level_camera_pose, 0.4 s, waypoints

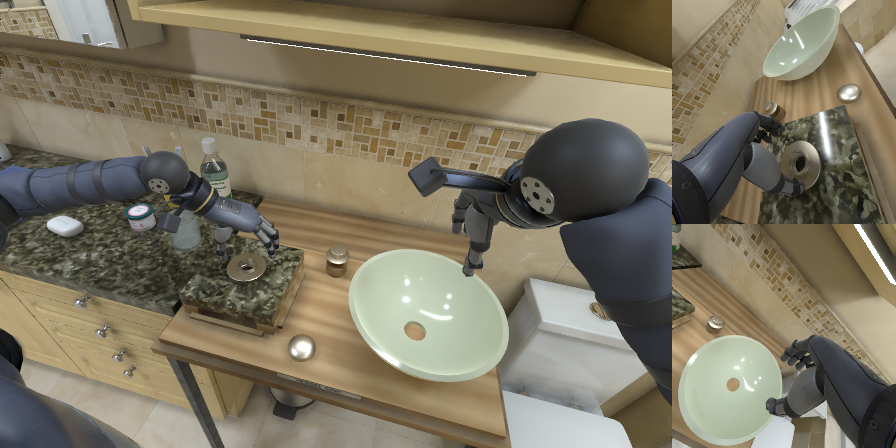R 200 283 326, 10 99 10, 14 -11 98, 62, tips 15 8 124, 21 85 126, 4 86 125, -12 86 122, -27 89 109. L -152 476 481, 4 100 5, -99 5 -16, 84, tips 15 1 125, 21 -98 125, 4 -98 125, -13 -92 122, -27 -93 108. Camera 1481, 5 62 78, 100 -7 0
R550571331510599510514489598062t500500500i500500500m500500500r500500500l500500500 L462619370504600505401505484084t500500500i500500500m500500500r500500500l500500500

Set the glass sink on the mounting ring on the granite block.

R565583328512596526478477595034t500516499i500488500m500490500r500489500l500488500 L478607370522597514403521508093t500506500i500497500m500497500r500491500l500493496
